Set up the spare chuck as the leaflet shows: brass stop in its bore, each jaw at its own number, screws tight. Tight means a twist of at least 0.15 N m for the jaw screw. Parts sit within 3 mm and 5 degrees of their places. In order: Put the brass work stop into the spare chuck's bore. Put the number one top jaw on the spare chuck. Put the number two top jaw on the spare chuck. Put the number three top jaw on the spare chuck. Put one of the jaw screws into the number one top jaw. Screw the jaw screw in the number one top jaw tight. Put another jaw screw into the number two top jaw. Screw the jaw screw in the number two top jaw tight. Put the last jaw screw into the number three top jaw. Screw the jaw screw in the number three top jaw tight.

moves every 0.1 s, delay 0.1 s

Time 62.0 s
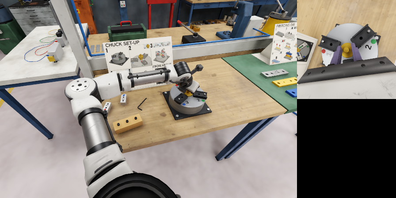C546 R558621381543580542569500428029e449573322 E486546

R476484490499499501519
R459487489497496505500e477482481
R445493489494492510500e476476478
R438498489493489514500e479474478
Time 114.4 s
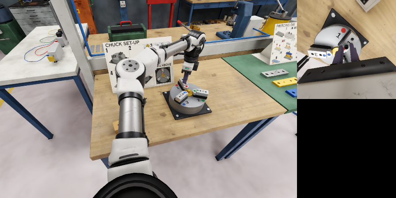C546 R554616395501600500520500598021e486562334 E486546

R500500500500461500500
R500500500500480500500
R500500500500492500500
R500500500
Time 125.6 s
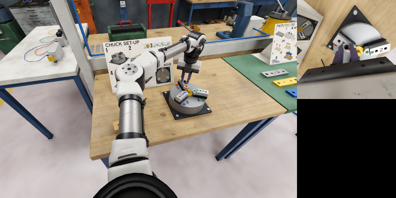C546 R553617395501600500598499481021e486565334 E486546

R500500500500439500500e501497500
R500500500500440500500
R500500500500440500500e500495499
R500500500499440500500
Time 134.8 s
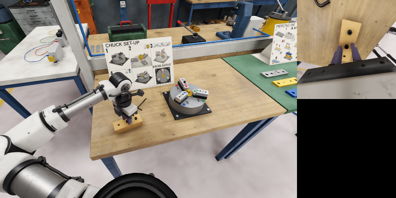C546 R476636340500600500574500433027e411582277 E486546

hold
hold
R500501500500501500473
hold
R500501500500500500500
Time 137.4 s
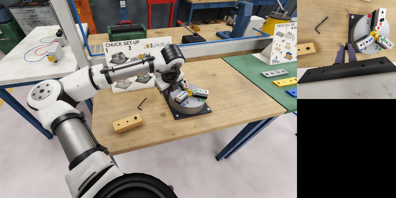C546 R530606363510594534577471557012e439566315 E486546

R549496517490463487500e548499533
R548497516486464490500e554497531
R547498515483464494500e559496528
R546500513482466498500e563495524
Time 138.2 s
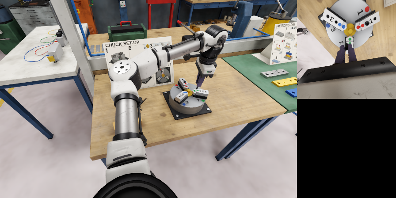C546 R567606375502600501498499600012e487564334 E486546

R513508505
R505506503
hold
hold
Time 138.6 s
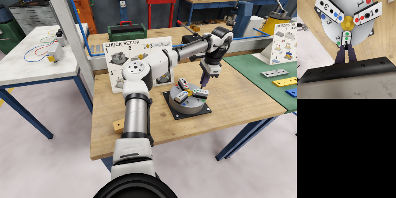C546 R571608377501600500495500600012e492565334 E486546

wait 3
R500501500
R500503499
R500504499
R500504500
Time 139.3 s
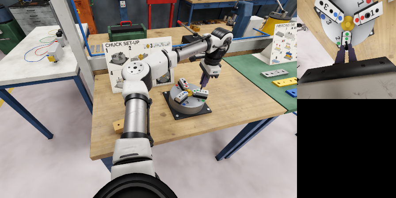C546 R571609376501600500496500600012e491566335 E486546

R500504500
R500505500
R500505500
R500505500
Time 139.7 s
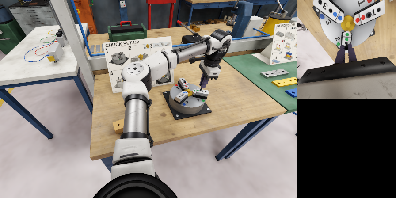C546 R571611376501600500496500600012e491567335 E486546

R500500500
hold
hold
hold
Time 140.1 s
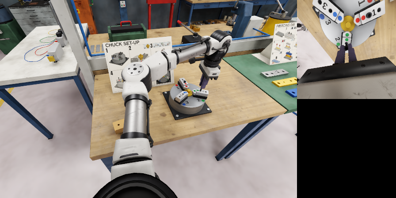C546 R571611376501600500495500600012e491567335 E486546

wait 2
R500498500
R500496500
R500495500
R500495500
hold
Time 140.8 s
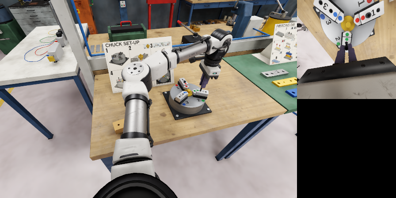C546 R571610376501600500495500600012e491566335 E486546

hold
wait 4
R500501500
hold
R500502500
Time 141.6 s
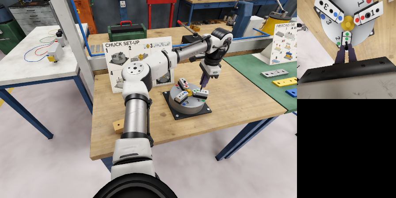C546 R571609376501600500496500600012e492566335 E486546

R500503500
R500505500
R500505500
R499506500
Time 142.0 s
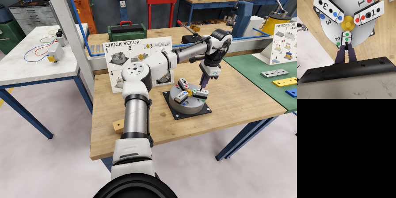C546 R571611376501600500495500600012e491567335 E486546

R499506500
R500506500
R500505499501500500500
R500506499
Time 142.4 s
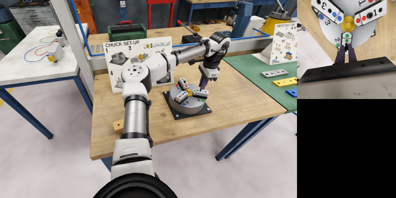C546 R571613376501600501495499600012e491568335 E486546

R500506500
R500506501
R500506500
R500506500
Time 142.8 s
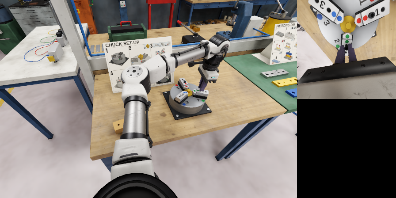C546 R571616376501600501495499600012e490570335 E486546

R500504500
hold
hold
R501502500500525500500e500500500
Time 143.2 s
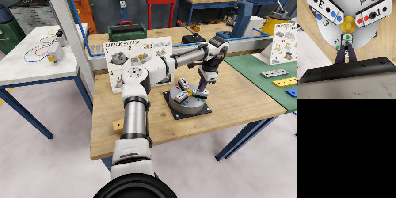C546 R571617376501600501499499600012e490570335 E486546

R501503500500550500500
R501503500500560500500e499503500
R501503500500561500500
R501503500500562501500e501502500
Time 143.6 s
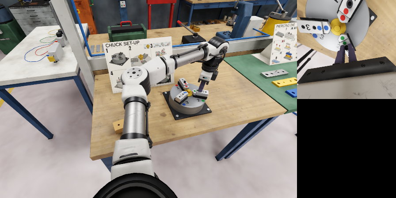C546 R571617377502600501568498574012e490571335 E486546

R500503500500562501500
R500503499500562500500e501501501
R500503499500562500500
R500503499500562501500e500501500
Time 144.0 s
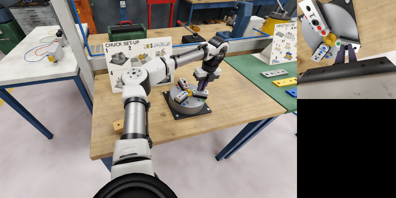C546 R571617377502600501600498493012e490571335 E486546

R500503499500562501500
R500503499500562501500e500502500
R499503499500562501500
R499503500500562501500e500501500
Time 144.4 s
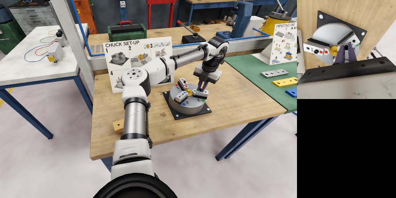C546 R571617377502600501556500417012e490572335 E486546

R499503500500562501500
R499503500500562501500e500502500
R499503500500561501500
R499503500501561501500e499501500
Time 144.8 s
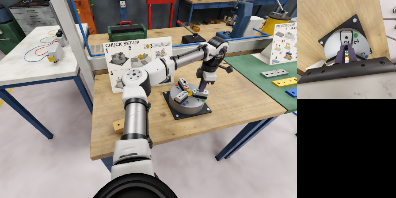C546 R571617376502600500460501408012e490573335 E486546

R499503500501562501500
R499503501501562501500e500499500
R499503501500562501500
R499503501500562501500e500502500
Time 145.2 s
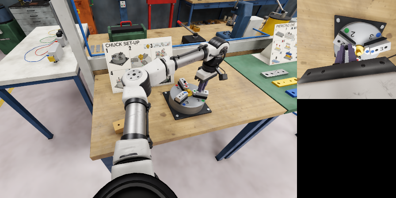C546 R571617376501600501407502464012e491572336 E486546

R499503501500562501500
R500503501500561500500e500499500
R500503501500557500510
R500503501500537500500
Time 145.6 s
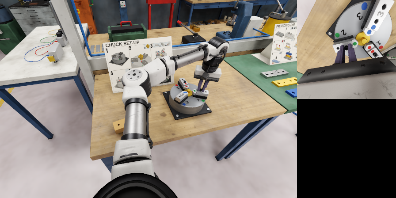C546 R571616376501600500412501548012e491572336 E486546

R500503501500515500500
hold
R500499500501496500500
R500499500500475500500
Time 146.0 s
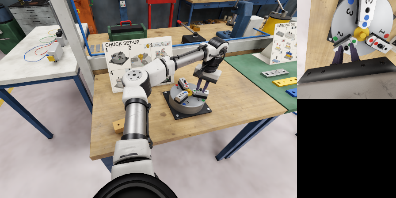C546 R571617376501600501418501557022e491573335 E486546

R500499500500453500500e500498500
R500500500500442500500
R500499500500440500500e498497499
R500500500500440499500
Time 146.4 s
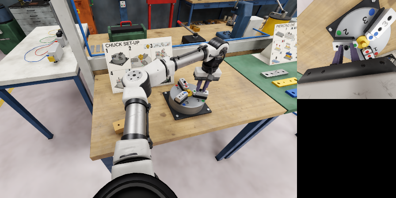C546 R571618376501600501401501485022e491573335 E486546

R500499500500439500500e498498499
R500500500500439500500
R500500500500440500500e501497500
R500500500500440499500
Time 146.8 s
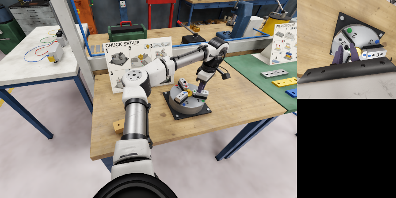C546 R571617376501600501459501409022e490572335 E486546

R500499500500439499500e500497500
R500500500499439500500
R500500500499440500500
R500500500500440499500e501498501
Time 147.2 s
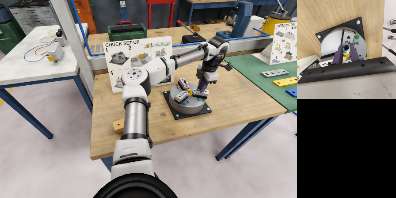C546 R571617376501600501545500411022e491572335 E486546

R500500500500440500500
R500499500500440500500e501497500
R500500500500440499500
R500500500500439499500e499498500
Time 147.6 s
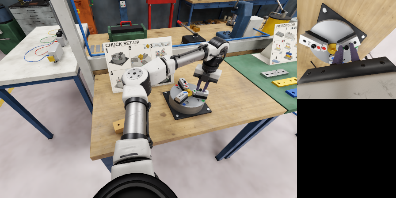C546 R571617376501600501595499468022e490572335 E486546

R500500500500439499500
R500499500500440500500e501498500
R500499500499440500500e499497499
R500499500500439499500
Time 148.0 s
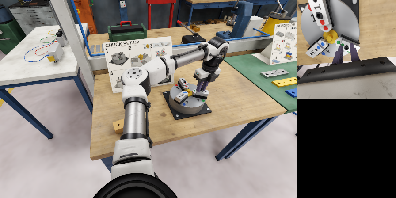C546 R571617376501600501585499553022e490571335 E486546

R500500500500439499500e499498500
R500500500500440500500
R500499500500443500478e499496499
R500500500500460499500
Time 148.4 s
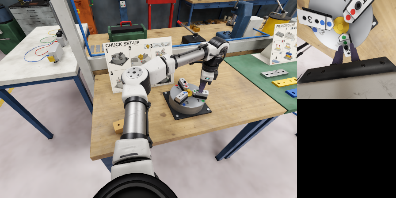C546 R571617376501600501513499599022e490570335 E486546

R500500500500480499500
R500500500500493500500
hold
hold
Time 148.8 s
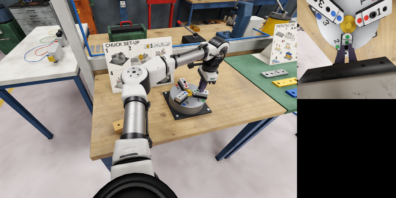C546 R571617376501600501495499600012e490570335 E486546

hold
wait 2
R500500500500525500500
R500500500500550500500e500501500
R500500500500560500500
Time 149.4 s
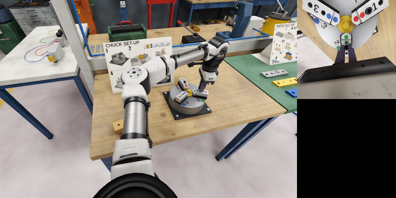C546 R571616376502600501540499592012e490570335 E486546

R500500500500561501500e501501500
R500500500500561501500
R500500500500561501500e501501500
R500500500500561500500
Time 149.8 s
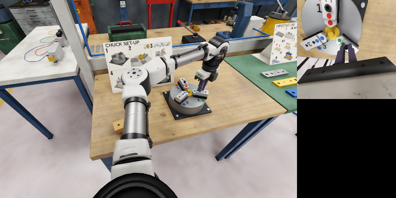C546 R571617376501600501593499536012e490571335 E486546

R500500500500561500500e500500500
R500500500500561501500
R500500500501561501500e500501500
R500500500501562500500
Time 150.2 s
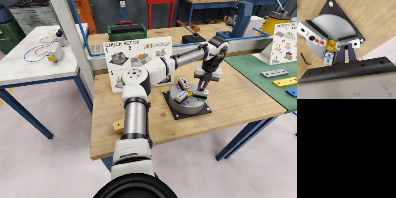C546 R571617376501600501587499450012e490572335 E486546

R500500500500562500500e500499500
R500500500500561501500
R500501500500561501500e499500499
R500501500500561500500
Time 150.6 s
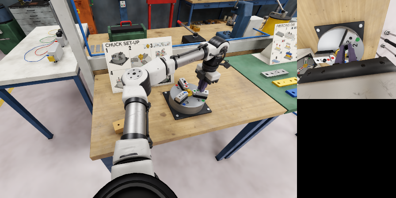C546 R571617376501600500514500401012e491572335 E486546

R500501500501561500500e499499500
R500501500501561500500
R500501500500561500500
R500501500500561501500e501500500
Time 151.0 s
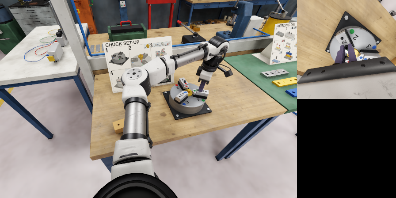C546 R571616376501600500424501435012e491572335 E486546

R500501500501562500500
R500501500500562500500
R500501500500561501500e500501500
R500501500500561500500
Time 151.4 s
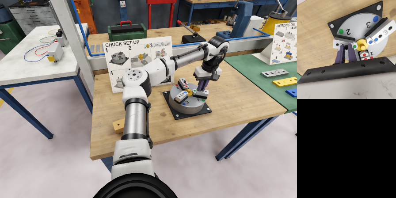C546 R571617376501600501402501519012e491573335 E486546

R500501500500557500510e500498500
R500501500500536500500
R500500500500514500500
hold
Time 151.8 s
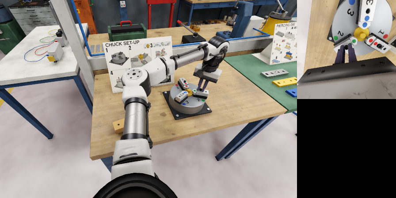C546 R571616376502600501420501559017e490572335 E486546

hold
hold
R500500500500495500500
R500500500500475500500
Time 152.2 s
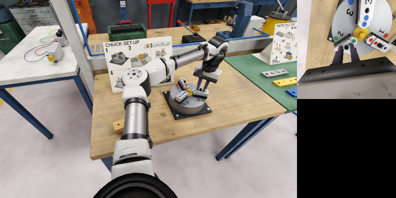C546 R571616376501600501418501557022e490572335 E486546

R500500500500453500500
R500500500500442500500e500500500
R500500500500440500500e500497500
R500499500500440500500
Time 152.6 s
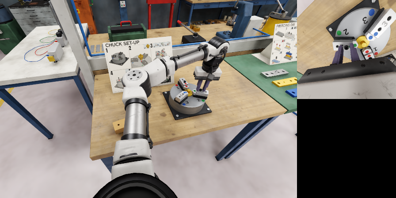C546 R571617376501600501401501484022e491573335 E486546

R500500500500439499500e499499500
R500500501500439499500
R500499500500440500500e501498500
R500500500499440500500
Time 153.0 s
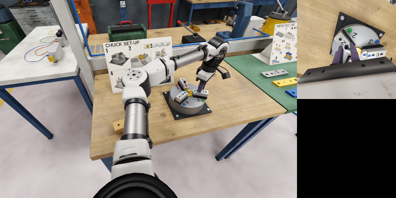C546 R571617376501600501450502414022e490573335 E486546

R500500500500440500500e501497500
R500500500500439500500
R500499500500439500500e499496499
R500500500500440499500
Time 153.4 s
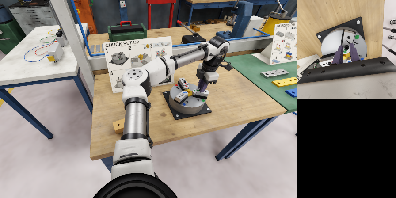C546 R571616376501600501546500411022e491571335 E486546

R499500500500440499500e498499500
R500500500500440499500
R500500500499439500500e502496500
R500500500499439500500
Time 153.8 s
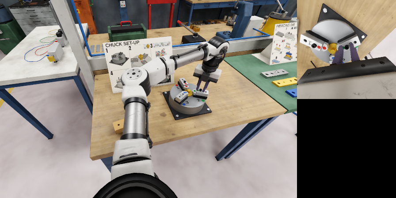C546 R571616377501600501598499480022e490571335 E486546

R500499500500440500500
R500499500500440499500e499498500
R500499500500440499500
R500499500500440500500e498497499
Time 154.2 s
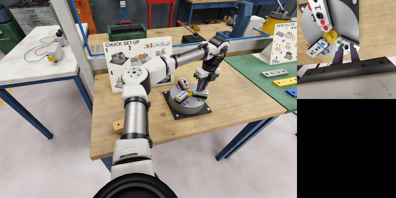C546 R571616377501600501584498554022e490570335 E486546

R500501500500440500500
R500500500500439499500e499498500
R500500500500443499479
R500499500500460500500
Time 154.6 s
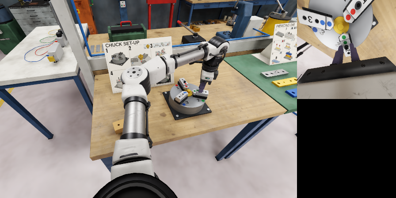C546 R571616376501600501514499599022e490570335 E486546

R500500500500480500500
R500501500500493500500
hold
hold
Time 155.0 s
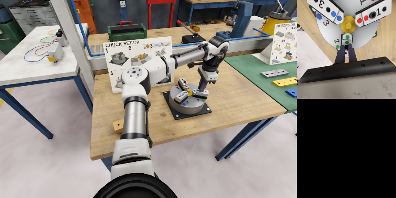C546 R571616376501600501495499600011e490570335 E486546

R500500500500500500500
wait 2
R500500500500525500500e500498500
R500500500500550500500
R500500500500560500500e500499500
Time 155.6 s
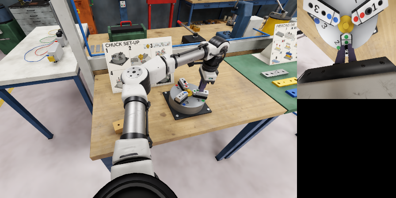C546 R571616376501600501530499595011e490570335 E486546

R500500500500561501500
R500500500500561501500
R500500500500561500500e499503500
R500500500500561500500
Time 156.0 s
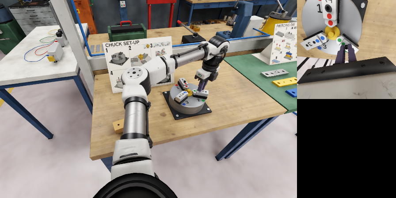C546 R571616376502600501593498536011e490571335 E486546

R500500500500561501500e501501500
R500500500500561501500
R500500500501561501500e501498500
R500500500501561500500
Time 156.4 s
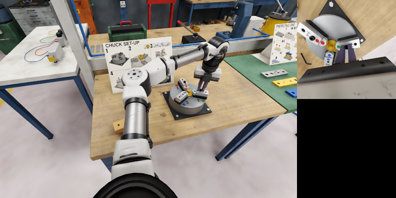C546 R571616376501600501587499450011e490572335 E486546

R500500500500562500500e500500500
R500500500500562501500
R500500500501561501500e500501500
R499500500500561500500
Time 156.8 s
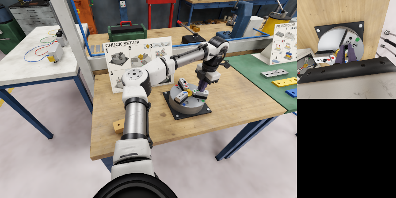C546 R571617376501600501503501400011e491572335 E486546

R499500500500561500500e499500500
R499500500501561500500
R500500500501561501500e501498500
R500500500500561501500
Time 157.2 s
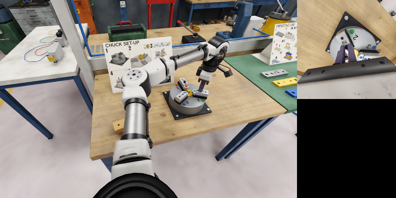C546 R571616376501600501432501427011e490572335 E486546

R500500500500561500500e500500500
R500500500500561500500
R500501501500561500500e498500499
R500501501500562500500
